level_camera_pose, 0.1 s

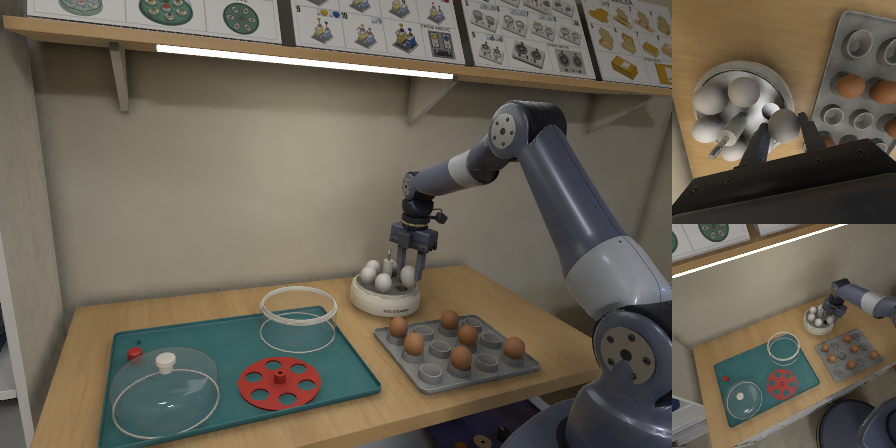R 215 422 1003, 1 100 0, 73 0 -69, 42. Base. Camera 540, 2 29 96, 100 -7 0
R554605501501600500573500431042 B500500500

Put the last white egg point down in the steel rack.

R551607505500600501567501426036
